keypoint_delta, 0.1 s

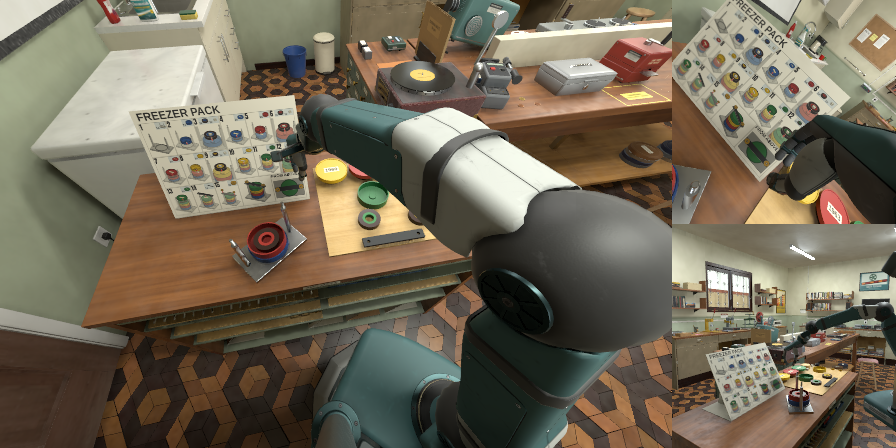R -95 434 459, -8 100 -3, -38 0 92, 21, tips 15 29 123, 21 64 125, 4 66 125. Base. Head 30 56. Camera 1421, 0 83 56, 100 0 0

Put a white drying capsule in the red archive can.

R540507538498501496501501507t500498501i500503501m500501501 B500500500
